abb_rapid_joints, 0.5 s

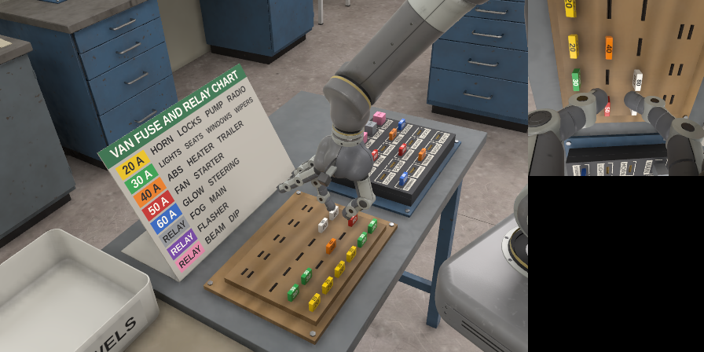R joints -13 8 4 133 -10 38 -13, 444 110 86, 10 3 -99, 94 33 11, 18, tips 0 -22 176, 30 125 157, 0 20 178, -30 124 157. Torso joints 726. Camera -207 689 799, 69 -43 -58, -58 -81 -9
MoveAbsJ [-12.5,8.0,3.5,133.3,-10.5,37.9,-12.8], vmax, fine, tool0;
g_MoveTo 17.9;
Set_thumb [0.0,-21.6,175.7];
Set_index [30.3,124.6,157.1];
Set_middle [0.0,19.7,178.1];
Set_ring [-30.3,124.1,157.2];
Set_torso [725.5];

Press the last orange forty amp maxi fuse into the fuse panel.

MoveAbsJ [-18.0,14.2,5.1,135.9,-10.8,27.7,-0.4], vmax, fine, tool0;
g_MoveTo 17.8;
Set_thumb [0.0,-21.7,175.6];
Set_index [30.3,124.1,157.3];
Set_middle [0.0,20.0,178.2];
Set_ring [-30.3,124.4,156.9];
